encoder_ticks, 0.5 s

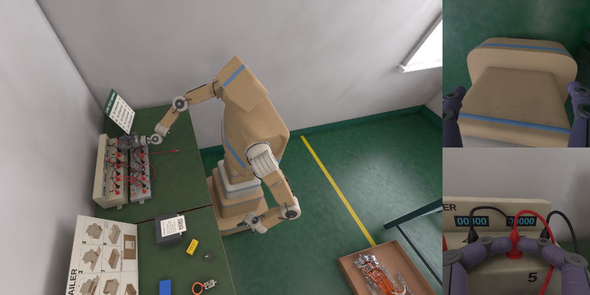R joints 78 7 -138 45 14 -53 -141, 730 -230 896, 99 -12 -3, -12 -99 1, 4, tips 0 -12 129, 0 8 131. L joints -32 28 -6 85 -45 -38 -123, 26 315 501, -13 -23 -96, 99 7 -15, 126, tips 0 75 146, 0 -74 147. Torso joints 445. Base. Camera 348 680 1890, -18 -58 -80, -96 27 2
2936,2132,478,2555,2208,1444,441,4,0,-12,129,0,8,131,1681,2365,1978,3016,1533,1618,653,126,0,75,146,0,-74,147,445,0,0,2048

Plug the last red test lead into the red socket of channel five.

2934,2129,472,2542,2214,1453,444,22,0,-20,130,0,20,130,1681,2365,1977,3015,1534,1619,652,126,0,75,146,0,-74,147,445,0,0,2048
